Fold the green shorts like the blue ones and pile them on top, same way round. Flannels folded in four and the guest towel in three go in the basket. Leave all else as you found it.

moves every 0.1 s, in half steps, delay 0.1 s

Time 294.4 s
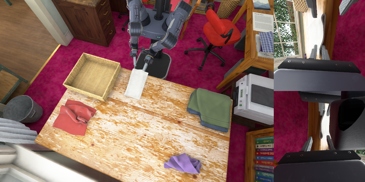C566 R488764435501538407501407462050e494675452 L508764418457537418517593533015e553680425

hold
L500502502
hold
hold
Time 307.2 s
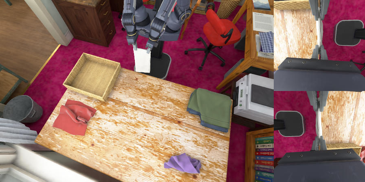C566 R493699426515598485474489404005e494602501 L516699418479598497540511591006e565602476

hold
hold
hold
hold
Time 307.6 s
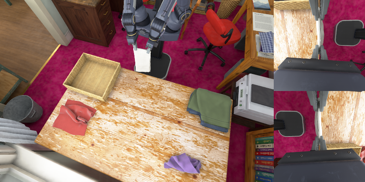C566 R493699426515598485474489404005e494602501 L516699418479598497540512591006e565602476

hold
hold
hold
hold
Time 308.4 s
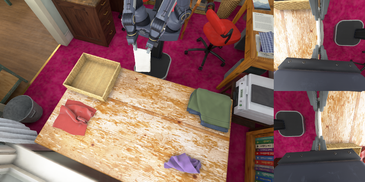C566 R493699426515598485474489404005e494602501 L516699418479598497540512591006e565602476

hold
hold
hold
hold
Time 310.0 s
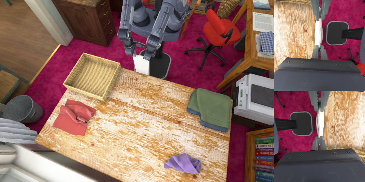C566 R491709418523597509474515405005e492614481 L513709410487597522540485590006e554614459

R488518468506500499500 L490518468503500497500
R488522470504500499500e497540464 L490520469503500497500
R488522470504500499500e498540466 L490522469
R489524472e494538468 L491522471
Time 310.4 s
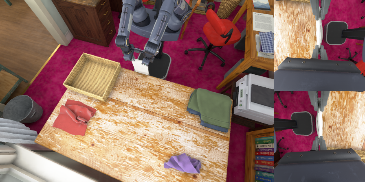C566 R488713410525596513475519405005e490623473 L511713403489596526540481590006e550622452

R489524474e491534473 L491524473
R490524476498500500500e492532477 L491524473
R490524476e493530479 L491524473
R490526476498500500500e493532479 L492526475499500502500
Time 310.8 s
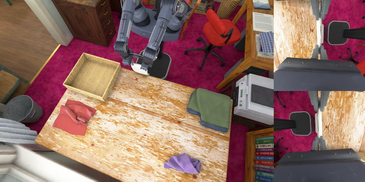C566 R486718404525596513475519405005e489631466 L508718395489596526540481590006e547631445

R490526476496500501500 L492526475497500503500
R490528476 L492528475496500501500
R490528476496500501500 L491528473494500501500
R489530474495500503500 L491530473492500502500
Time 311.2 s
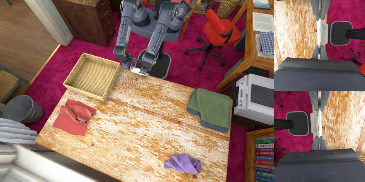C566 R484723399525596511475517405005e488636463 L507723391488596524540483590006e546636442

R489532474493500504500 L491530473490498502500
R489532474491500504500 L491532473490498502500
R489534474490500502500 L491534473490500502500
R491532473490500502500 L491532473491500504500
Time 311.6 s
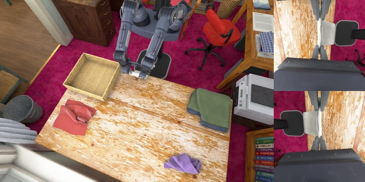C566 R482730392522597506475512404005e487642460 L504730384486597518540489591006e544642440

R489532474491500504500 L491532473491500504500
R490532476489500505500 L491530473488500503500
R492530475487500505500 L492530477486500503500
R492530475485500506500 L492530475485500506500
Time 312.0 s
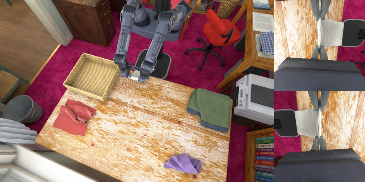C566 R480737386520598499475504403005e485648458 L502737378483598511540497591006e544647437

R490528476483500506500 L492530475485500506500
R490528478483500506500 L492528475485500506500
R490528478483500506500 L492526477485500506500
R493526479483500506500 L495526481483500506500
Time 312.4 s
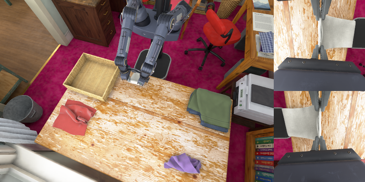C566 R478743381516598489475493404005e485651457 L500743373479598501540508591006e543650436

R494526483481500507500 L496526483481500505500e491500506
R494524485479500507500 L494524485479500505500e490496511
R492522485477500508500 L495522487477500508500e495494505
R495520487475500508500 L497522488477500508500
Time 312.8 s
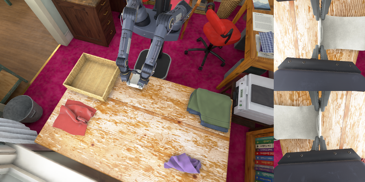C566 R476748377512596475475479405005e486651456 L499748369475596487540522589006e542651437

R498518490477500508500e509490504 L498518490479500507500
R499512496487502505500e511496501 L499512496487500505500
hold
R500500502498500500500
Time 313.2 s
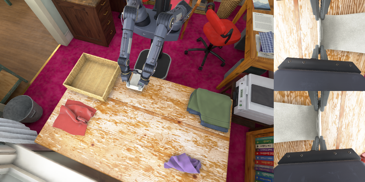C566 R476751375507593464476466409005e487649457 L498751367471593476538534586006e542649437

hold
hold
hold
hold
R502496508491500504500 L504494507490500502500
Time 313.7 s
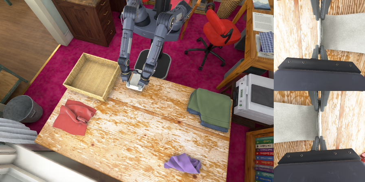C566 R476751375508593463476466409005e487649457 L498751367471593476538534586006e543649437

R506490515483500506500 L506490517483500506500
R510486522479500507500 L508488525479500507500
R510490522481500507500 L508490525481498505500
R508494523481500507500 L508494523483498504500
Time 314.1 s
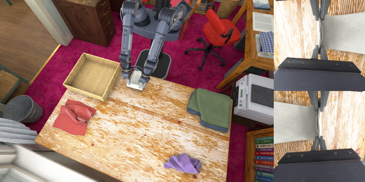C566 R477749378504588453478455413005e486643460 L499749370467588466537545581006e545643439

R508498525483500506500 L508496523483500506500
R509498527483500506500 L511498526483502506500
R511498526483498506500 L513498528485500506500
R509498527485500506500 L511500528485500506500
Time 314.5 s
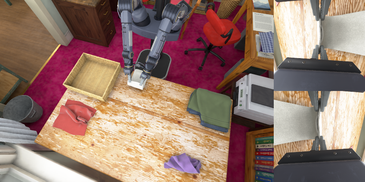C566 R478748383500582443480444420005e481638463 L501748375464582455535556575006e550638439

R511498528485500506500 L509500529484500504500
R511498528485500506500 L511498526484500504500
R509500529484500504500 L509498529487500505500
R511500528484500504500 L511502528487500505500e529502484
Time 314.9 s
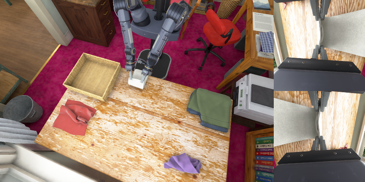C566 R480748389497575434483435426005e474636465 L503747381461575446533565568006e556636437

R509502529485500506500e468508506 L511502528485500506500e525506485
R509504529485500506500e474512502 L512504530485500506500
R510508531484500504500 L510508531487500505500
R512510530484498504500 L512510530487500505500
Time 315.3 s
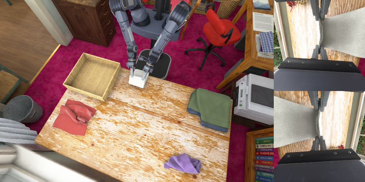C566 R482748395494568427485427433005e467638466 L505748387458568439530573561006e560637434

R512512530487500505500 L512512530487500505500
R512512530487500505500 L512512530485500506500
R511510528485500506500 L511512528485500506500
R511512528486500503500 L509512529488500503500
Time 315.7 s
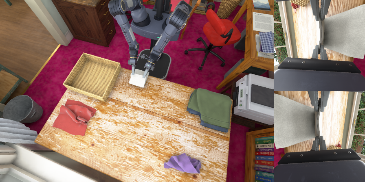C566 R485750401492560420488420441005e466642465 L507750393456559433527580553006e560641432

R511514528488500503500 L509514529490500502500
R509514529489500505500 L509514529488500503500
R509516527489500505500 L511516528489500505500e493530489
R511516526488500503500 L511516528491500504500e495532489
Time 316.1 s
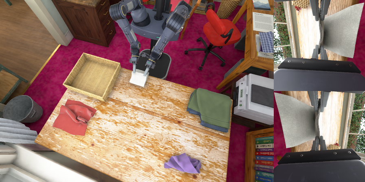C566 R487753407491553416490415448005e466648462 L509752399455553428525585547006e557647430

R509518527490500502500 L511518526491500504500
R509516527491500504500 L509518527490500502500
R509518527491500504500e501534489 L509518527490500502500
R509518527490500502500 L511518526492500502500
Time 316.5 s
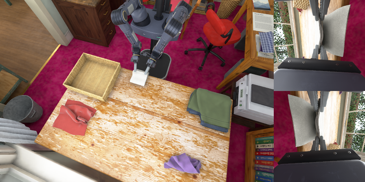C566 R489756412490547413492412453005e467655459 L511756404453547425523588541006e555654428

R509520527492500502500 L510518524492500502500
R508518525495500503500 L508518523494500501500
R508518523495500503500 L508518523495500503500
R506512515 L506512515
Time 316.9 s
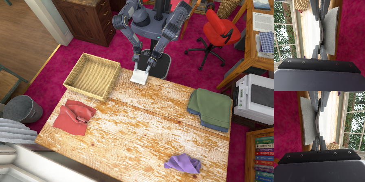C566 R490760417489543411494410457005e468663457 L513760409453543423522590537006e552662428

L504506507
hold
hold
R503504505496500501500 L503504505498500500500
R506506509 L505506511
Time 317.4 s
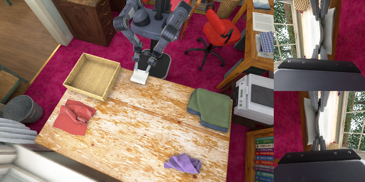C566 R491761418489542410494409458005e469666456 L514760410452542423521591536006e551665427

R507508511496500499500 L505508513496500501500
R505506511494500500500 L505508511496500501500
R505508511 L504508509496500501500
R504506509496500501500 L504506509
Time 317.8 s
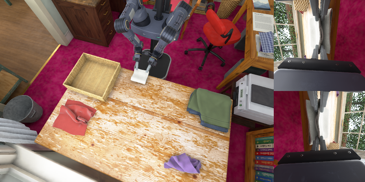C566 R492762421489539409494408461005e470669455 L514762413452540422520592534006e549668428

R504506507 L504506509496500501500
R502506508496500501500 L504506509
R502504508 L502506508
R502504508 L502504508498500500500
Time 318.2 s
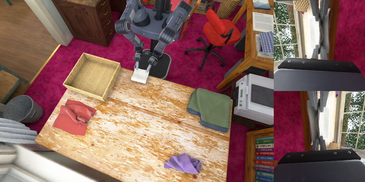C566 R492763422489538408495407463005e471672455 L515763414452538421520593532006e548671428

hold
hold
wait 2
R500494498498500500516 L500496498500500500514
R501488496 L500492498
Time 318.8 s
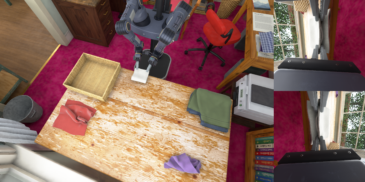C566 R493763423489537408495407463005e471672454 L515763415452537421520593532006e548671428

L500494498
hold
hold
hold
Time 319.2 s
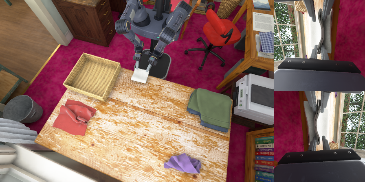C566 R493762422489537408495407463021e471671455 L515762414452537421520593532019e548670428

hold
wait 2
R500500506502502501503 L502500508500500500503
R501498512502502501506 L505498511500500500506
R502498516 L507498513
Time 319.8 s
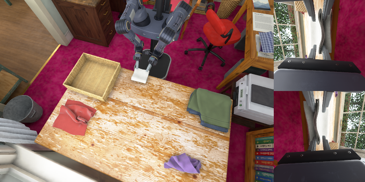C566 R493761423488538408495407463021e471671454 L515762415452538421520593532020e548670428

R503500520500500500514 L510498514500498500509
R506502523 L513498519
R508502525500500500507 L516498523500500500503e505504497
R509502520e502508500 L521498519
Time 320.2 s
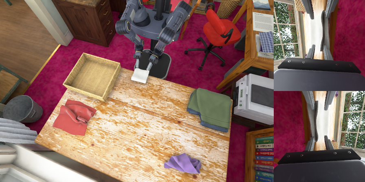C566 R493761427488538408495407462041e472672454 L518761418452538421520593532032e548671428

R510502514500502500505e500506500 L524496514
R510504508500504500500e504506499 L527496508504500499500
R513506503500506500506e508508498 L530492503505500497505
R514510499500508500500 L531490500505500497500
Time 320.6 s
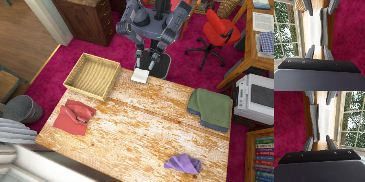C566 R495762429486538409494408462052e473674454 L523760421453540421520592534037e550671427

R516512496500508500505 L531490498505500497500
R516512496500508500500 L531490498507500496500
R515512494498508500504 L531488498507500496503
R515510494498508500500 L530490497507500494500
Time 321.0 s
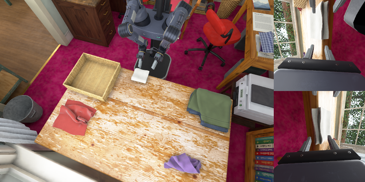C566 R499764428480538410492408463062e475678453 L529757420453545424523589538040e554666426

R515510492500508500500 L528492497509502494500
R514510490500510500500 L525492494509504494500
R517512485500512500505 L527492491511506493500
R516510483500510500500 L524494488511506493500
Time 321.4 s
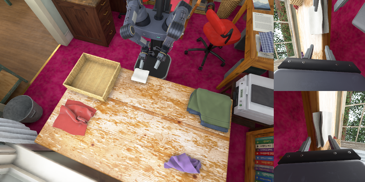C566 R502766426474538411490407464067e478681453 L535755419454551427528586543040e559658426

R515510484500510500500 L521494486511504493500
R510508489 L515496492
hold
R500500502500500500500
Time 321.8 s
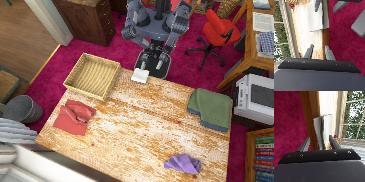C566 R504767423469538413488407464067e482684452 L539754417454557432532582548040e564649427

hold
hold
hold
L498502500500502500500
L496500501
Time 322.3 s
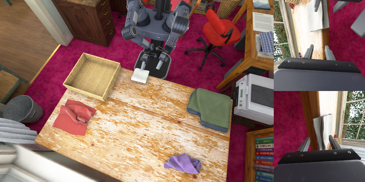C566 R504767423469538413488407464067e482683452 L539754417454557432532582547040e564649427

L498500500500500500500
hold
hold
R498504492500500500503
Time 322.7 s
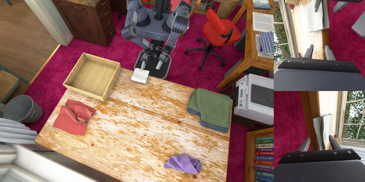C566 R504767423469538413488407464067e482683452 L539754416454557432532582547040e564649427

R496508484500500500504e490502502
R495508481
R496506483500500500504
R496504483
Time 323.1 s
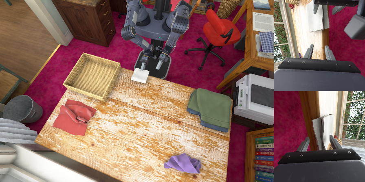C566 R504768419469538413488407464072e480684453 L539754416454557432532582547040e564649427

R496502483
R495498481
R494496483498500500491
R496496491
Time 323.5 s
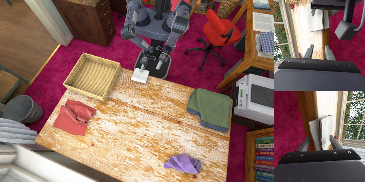C566 R503768415469538413488407465072e480683453 L539754416454557432532582547040e564649427

R500496500500498500481
R501494506
R502494510500500500476
R502496510
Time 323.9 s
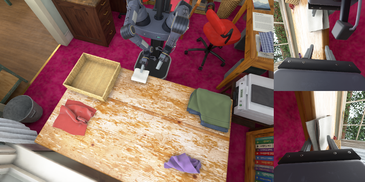C566 R502767415469537412488407465046e480681453 L539754416454557432532582547040e564649427

R504498507500500500490
R501498506
R501498506500500498490
R501500506
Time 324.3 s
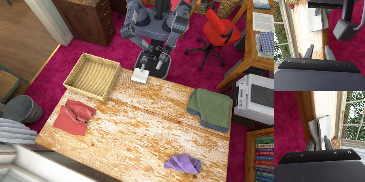C566 R503766416469537413488407464025e480681452 L539754416454557432532582547040e564649427

R501502506500500500490
R501506506500500500490
R501510506500500500493
R501508506500500500493
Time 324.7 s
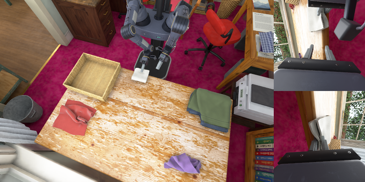C566 R503766417469537412487407465014e480681452 L539754416454557432532582547040e564649427

R501506504500500500493
hold
hold
R501508506502500500495
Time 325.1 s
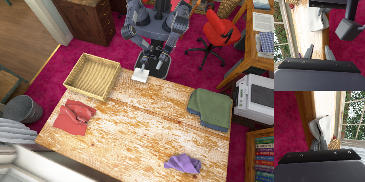C566 R503766417469536412488407466011e480682452 L539754416454557432532582547040e564649427

R501508504502500500495
R501506504504500499495
hold
hold
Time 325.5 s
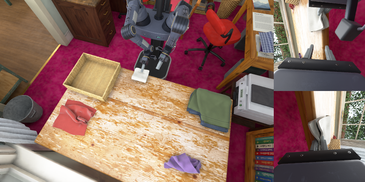C566 R503766417469537412488407466010e480682452 L539754416454557432532582547040e564649427

hold
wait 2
R500488502508500498500 L502494501505500497500
R498468499514500497500e470446505 L506488499509500494500e519448518
R495456495515500494500 L506484499510500491500e522440523
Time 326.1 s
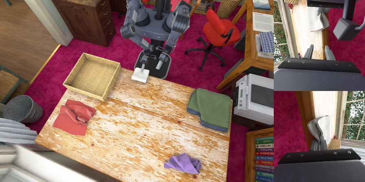C566 R503764417469540414487408462010e480680452 L539753416455560434533580549040e564647427

R492452494515500494500 L506484499512500491503e519438528
R490452494515498494500 L506482499513500493500
R489454497513498495500 L505484497511500493500
R486454495511500495500 L505482495510500491500
